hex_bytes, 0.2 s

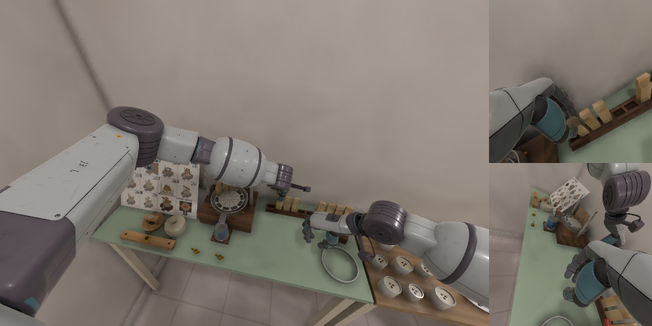R 258 613 324, 0 100 0, -71 0 70, 20, tips 21 38 153, 34 78 155, 9 78 155. L 172 633 557, 1 100 2, -23 2 -97, 19, tips 21 -39 153, 33 -77 155, 9 -78 154. Base. Head 6 38. Camera 745, 0 62 79, 100 0 0

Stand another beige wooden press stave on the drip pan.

800800800800800800D638008008008008008008008008007FB805839800800800E888017EE80080182C801800829801800800800800800
